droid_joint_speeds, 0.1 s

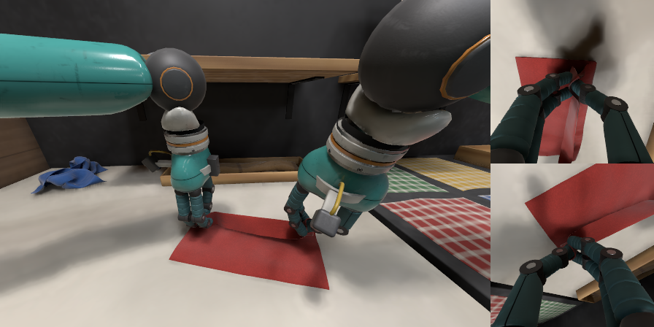R joints 70 55 -70 130 52 -85 36, 401 -127 58, 36 4 -93, 54 80 25, 0, tips 0 -3 145, 12 2 147, -12 3 147. L joints 75 36 -67 97 67 -86 -121, 465 50 34, 12 -3 -99, 96 -26 13, 0, tips 0 8 146, 12 -7 148, -12 -5 147. Torso joints 479. Base. Head -5 22. Camera 201 -8 250, 92 -8 -38, -9 -100 0

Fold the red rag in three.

[0.05, 0.05, 0.20, -0.43, 0.88, 0.19, -0.48, 1.00, 0.000, 0.000, 0.000, 0.000, 0.000, 0.000, 0.000, 0.000, 0.000, 0.00, -0.02, 0.01, -0.08, 0.07, -0.01, -0.06, 1.00, 0.000, 0.000, 0.000, 0.000, 0.000, 0.000, 0.000, 0.000, 0.000, 0.000, 0.000, 0.000, 0.00, 0.00, 0.00]
